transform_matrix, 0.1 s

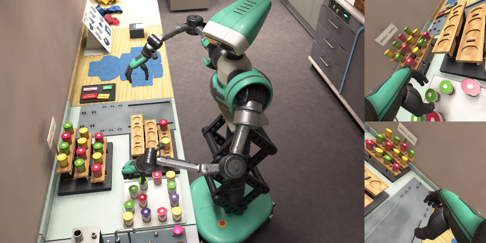R 439 -293 253, 0 0 -100, 100 -1 0, 69, tips 15 4 124, 21 89 126, 4 89 125, -13 89 122, -28 89 109. L 540 263 106, -1 -1 -100, -69 72 0, 51, tips 15 -13 124, 24 -79 126, 7 -79 125, -10 -40 66, -22 -39 59. Base. Camera 564 1362 1297, -16 -76 -63, -97 23 -2
right matrix: 0.014 1.000 -0.002 0.439 1.000 -0.014 0.001 -0.293 0.001 -0.002 -1.000 0.253; gripper: 0.069; thumb: 0.015 0.004 0.124; index: 0.021 0.089 0.126; middle: 0.004 0.089 0.125; ring: -0.013 0.089 0.122; little: -0.028 0.089 0.109
left matrix: -0.724 -0.690 -0.008 0.540 -0.690 0.724 -0.008 0.263 0.011 -0.001 -1.000 0.106; gripper: 0.051; thumb: 0.015 -0.013 0.124; index: 0.024 -0.079 0.126; middle: 0.007 -0.079 0.125; ring: -0.010 -0.040 0.066; little: -0.022 -0.039 0.059
base: 0.000 0.000 0.000

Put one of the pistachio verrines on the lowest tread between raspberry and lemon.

right matrix: 0.014 1.000 -0.002 0.439 1.000 -0.014 0.002 -0.293 0.002 -0.002 -1.000 0.253; gripper: 0.070; middle: 0.004 0.088 0.125; little: -0.028 0.091 0.109
left matrix: -0.717 -0.697 -0.002 0.556 -0.697 0.717 -0.004 0.266 0.004 -0.001 -1.000 0.090; ring: -0.010 -0.041 0.066; little: -0.021 -0.039 0.059
